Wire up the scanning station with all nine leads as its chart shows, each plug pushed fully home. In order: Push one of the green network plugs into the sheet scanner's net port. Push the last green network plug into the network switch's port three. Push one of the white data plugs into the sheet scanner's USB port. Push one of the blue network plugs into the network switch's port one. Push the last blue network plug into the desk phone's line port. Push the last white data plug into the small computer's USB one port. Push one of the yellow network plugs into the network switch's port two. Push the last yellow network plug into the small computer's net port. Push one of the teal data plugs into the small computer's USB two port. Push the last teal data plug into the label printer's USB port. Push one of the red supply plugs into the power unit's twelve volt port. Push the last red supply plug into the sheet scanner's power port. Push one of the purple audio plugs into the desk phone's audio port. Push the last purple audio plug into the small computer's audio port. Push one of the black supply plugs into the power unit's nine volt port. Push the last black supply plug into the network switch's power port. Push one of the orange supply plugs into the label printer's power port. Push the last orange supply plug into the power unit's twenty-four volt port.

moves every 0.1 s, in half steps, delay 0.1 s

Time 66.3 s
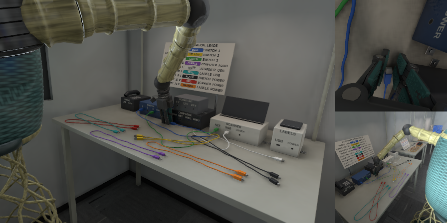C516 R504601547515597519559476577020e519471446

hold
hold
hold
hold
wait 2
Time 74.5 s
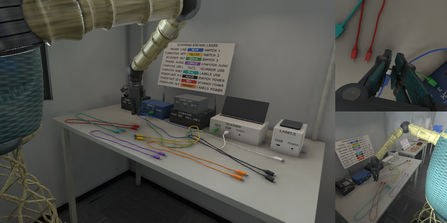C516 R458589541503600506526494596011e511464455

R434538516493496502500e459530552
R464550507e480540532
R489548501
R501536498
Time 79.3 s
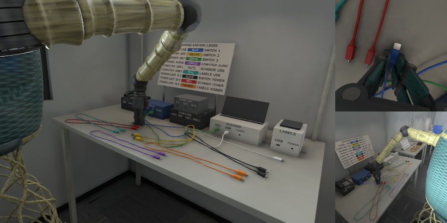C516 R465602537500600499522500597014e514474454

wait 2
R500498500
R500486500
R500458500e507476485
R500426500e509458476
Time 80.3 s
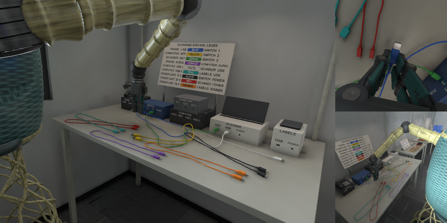C516 R461583542500600500539500592013e512464452

R437490575500572500500e434494570
R438498578500574500500e431504570
R438500578500572500500
R437500575500572500500
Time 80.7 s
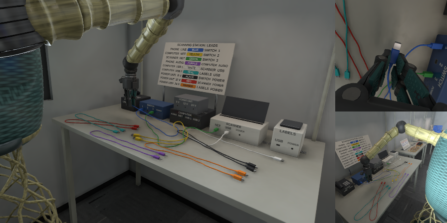C516 R448581559500600499581500559013e499462466

R437500576502574501500e424504560
R438498578503574500500e424512557
R439500577501574498500e420516556
R437500575500574500500e415518555
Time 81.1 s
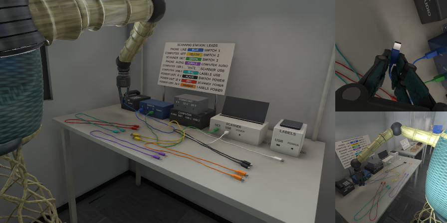C516 R435581575500600499600500508013e482464480

R438502578502572501500e415520550
R442510579503570500500e413532548
R453524572501564498500e418548545
R469540562500550500500
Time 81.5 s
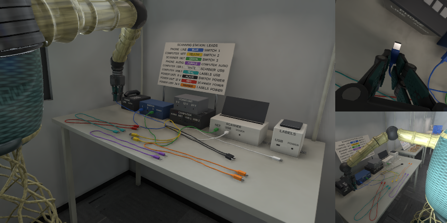C516 R422582592500600499590500456013e463470492

R487550548503532500500
R505552532503514500500
R512542517
R511532509
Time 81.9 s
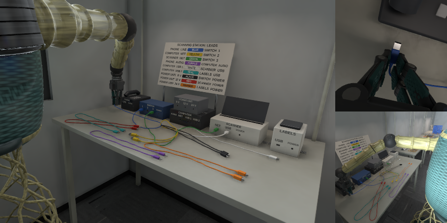C516 R420592602500600499579500439013e451482498

R508518503
hold
hold
hold
R500500500
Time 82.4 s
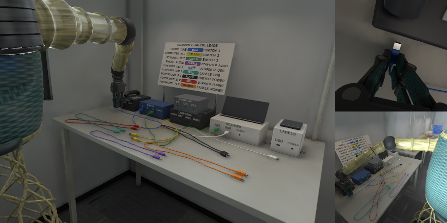C516 R421595603500600499579500439013e451486498

hold
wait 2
R502498504
R504496508
R505498509
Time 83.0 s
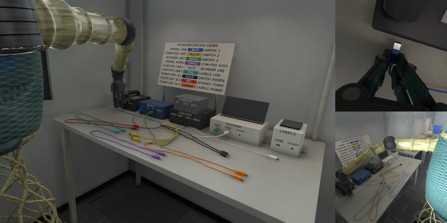C516 R422595603500600499579500439013e450487498

R507500511
R508500512
R508500512
R508500512
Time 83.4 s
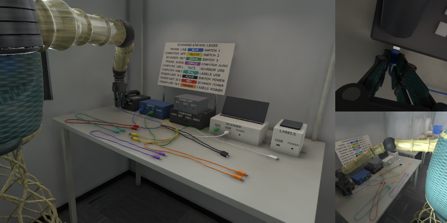C516 R423595606500600499579500439013e449489499

R510500513
R513500516
R513500516
hold
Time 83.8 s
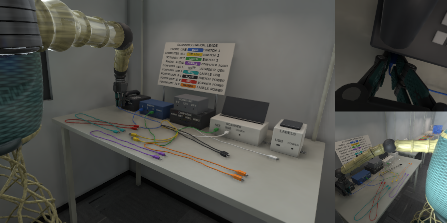C516 R424595607499600498579500439013e447491500

hold
R508500509
R506500505
R505500504
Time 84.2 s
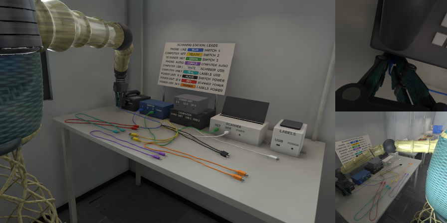C516 R424595607499600498579500439013e447492500

hold
hold
R502502501507500495500e510490497
R498506496512500492500e515476497
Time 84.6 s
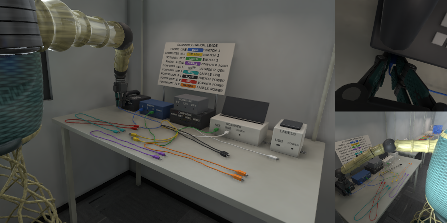C516 R424595607500600499579500439013e447491500

R498506496513500490500
R498504496511500493500e514482496
R498502499505500497500
hold
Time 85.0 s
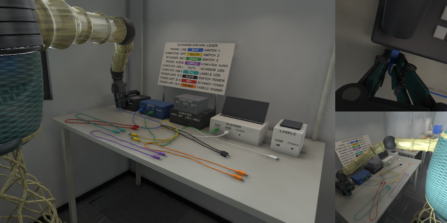C516 R424596607506599508579500439013e450486499

hold
R502500504
R505500507
R508500512
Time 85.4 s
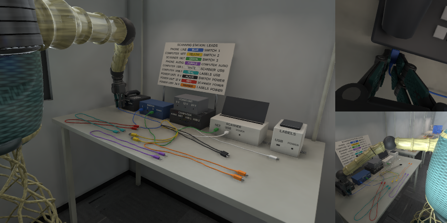C516 R424596607506599508579500439013e450486499

R512500514
hold
hold
R507500511504500498500
R505500507
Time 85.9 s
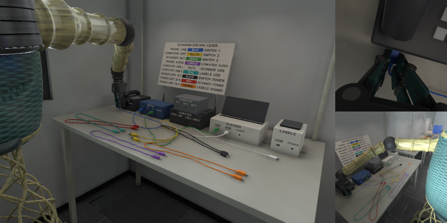C516 R424596607506600507579500439013e450488499

R503500505
hold
hold
R508496509492500507500
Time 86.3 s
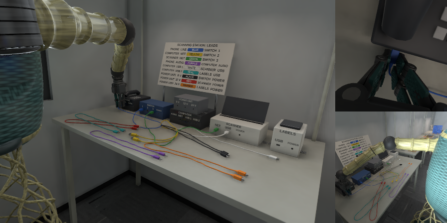C516 R424596607506600508579500439013e450487499

R512492514484500513500
R513494516490500510500
R512498514
hold
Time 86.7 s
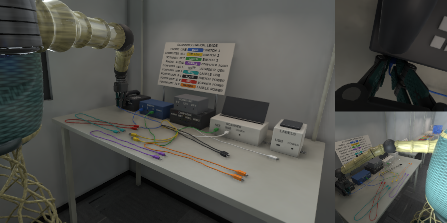C516 R425595608499600499579500439013e448493499

R510500510501500498500
R505500504
R501500498
R500500497
